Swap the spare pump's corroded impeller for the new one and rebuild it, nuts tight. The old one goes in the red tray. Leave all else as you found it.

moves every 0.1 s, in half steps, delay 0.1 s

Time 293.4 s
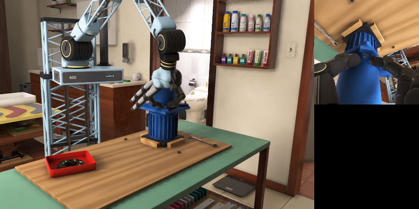C512 R503565540494594534402500481019t500474661i530624657m500517660r470624657e456430596

R519504486t500510495
R528504507t500511494
R517500527t500508496
R505498536t500501500
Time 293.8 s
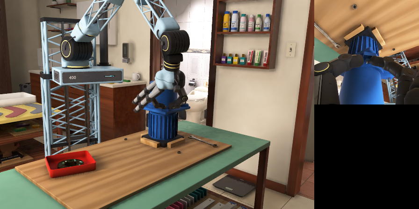C512 R506565538493594534402500481012t500483656i530624657m500519660r470624657e458434594

R504500542t500497502m500497500
R497502532e490482510
R475502514m500496499e483484500
R463500487m500497500
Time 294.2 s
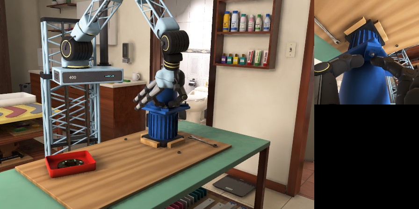C512 R506565545493594534402500481011t500482657i530624657m500517660r470624657e457430597

R474500472m500499500
R494500465m500501500
R500502460
R507504465
